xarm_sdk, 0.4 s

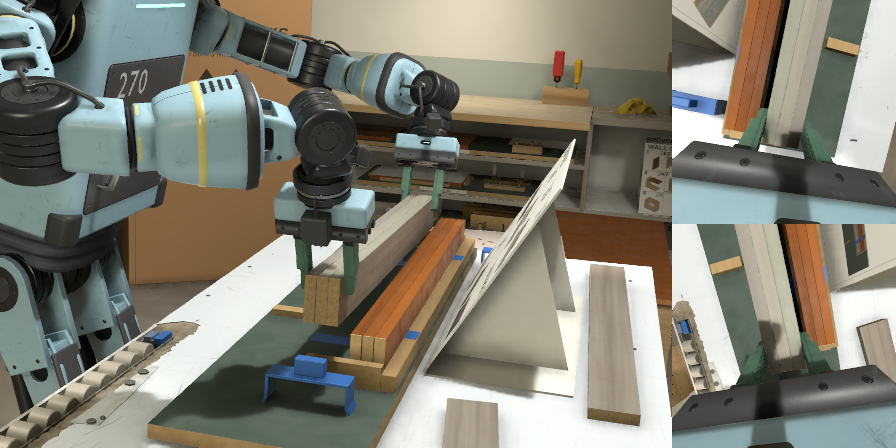R 498 -316 137, 0 30 -95, 100 0 0, 44. L 498 279 110, 0 -39 -92, -100 0 0, 44. Base. Camera 799 -1407 494, -25 94 -25, 96 27 5
right.set_servo_cartesian([497.7, -316.2, 136.6, 179.9, -17.4, 89.9])
right.set_gripper_position(342)
left.set_servo_cartesian([497.7, 279.3, 110.0, -179.8, -23.0, -90.2])
left.set_gripper_position(343)
base.move(0.0, 0.0, 0.0)

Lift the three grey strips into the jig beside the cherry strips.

right.set_servo_cartesian([496.4, -316.0, 133.1, 179.8, -17.7, 90.0])
right.set_gripper_position(33)
left.set_servo_cartesian([496.5, 279.4, 106.4, -179.7, -22.6, -90.2])
left.set_gripper_position(33)
base.move(0.1, 0.0, 0.0)
